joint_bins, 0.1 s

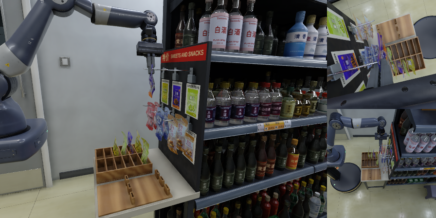R joints -5 41 48 -16 93 -86, 610 -14 1193, 0 -28 -96, -100 0 0, 2. Torso joints 583. Camera 371 -758 1203, 37 90 -22, 93 -37 3

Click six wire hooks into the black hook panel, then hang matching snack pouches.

128 126 131 128 127 128 0 128
